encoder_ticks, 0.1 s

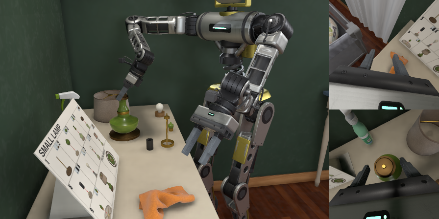R joints 93 51 -119 120 47 -84 -57, 440 -280 203, 42 -39 -82, -68 -73 0, 85. L joints 33 1 26 91 5 -82 154, 593 365 225, 68 1 -73, 2 -100 0, 50. Torso joints 457. Base. Camera 1020 807 570, -57 -75 -34, -79 61 -2
3111,2626,697,3418,2580,1095,1398,85,2423,2057,2347,3078,2100,1118,3804,50,457,0,0,2048

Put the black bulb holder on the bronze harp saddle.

3129,2627,710,3450,2601,1064,1406,85,2423,2057,2347,3079,2100,1117,3804,50,457,0,0,2048
